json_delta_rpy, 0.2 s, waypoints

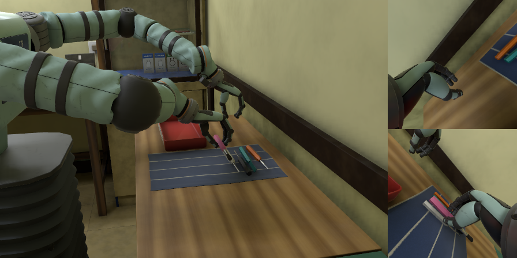R 578 18 855, 30 1 -95, 95 4 30, 10, tips 13 27 104, 18 50 105, 3 50 105. L 655 196 873, 0 0 -100, -100 0 0, 20, tips 13 -23 105, 18 -56 105, 3 -55 105. Base. Camera 389 -828 1191, 13 94 -32, 99 -15 -3

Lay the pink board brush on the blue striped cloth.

{"right": {"position": {"x": 2.1, "y": 4.5, "z": -1.7}, "rotation": {"roll": 0.3, "pitch": -0.2, "yaw": 0.1}, "grip": 0.00, "thumb": {"thumb_x": 0.9, "thumb_y": 12.8, "thumb_z": -4.4}, "index": {"index_x": -0.5, "index_y": -6.3, "index_z": -2.7}, "middle": {"middle_x": 0.3, "middle_y": -4.7, "middle_z": -1.7}}, "left": {"position": {"x": -0.1, "y": -0.2, "z": 0.4}, "thumb": {"thumb_x": 0.2, "thumb_y": -0.1, "thumb_z": 0.0}, "index": {"index_x": 0.0, "index_y": -0.1, "index_z": 0.0}, "middle": {"middle_x": 0.0, "middle_y": -0.1, "middle_z": 0.0}}, "base": {"forward": -0.1, "left": 0.0, "turn_left": 0.0}}
